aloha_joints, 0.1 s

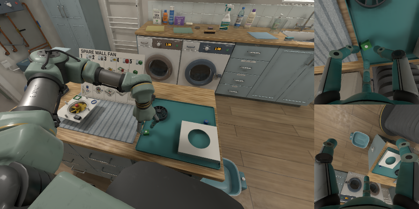R joints 132 67 -100 111 -120 143 81, 368 -370 339, 0 0 -100, 0 100 0, 142, tips 0 -82 147, 71 41 147, -71 41 147. L joints 95 47 -108 123 -122 91 -13, 406 214 62, -1 1 -100, 47 -88 -1, 39, tips 0 28 147, 24 -14 146, -24 -14 146. Torso joints 360. Base. Head 22 45. Camera 101 30 568, 65 27 -71, 38 -93 0
[1.663, 0.828, -1.893, 2.148, -2.127, 1.586, -0.230, 0.27, 0.000, 0.028, 0.147, 0.024, -0.014, 0.146, -0.024, -0.014, 0.146, 2.306, 1.162, -1.749, 1.933, -2.091, 2.496, 1.419, 1.00, 0.000, -0.082, 0.147, 0.071, 0.041, 0.147, -0.071, 0.041, 0.147, 0.360, 0.000, 0.000, 0.000, 0.385, 0.787]

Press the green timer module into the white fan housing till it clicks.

[1.645, 0.827, -1.898, 2.141, -2.142, 1.571, -0.225, 0.27, 0.000, 0.028, 0.147, 0.023, -0.014, 0.146, -0.024, -0.014, 0.146, 2.306, 1.162, -1.749, 1.933, -2.091, 2.496, 1.418, 1.00, 0.000, -0.082, 0.147, 0.071, 0.041, 0.147, -0.071, 0.041, 0.147, 0.359, 0.000, 0.000, 0.000, 0.385, 0.787]
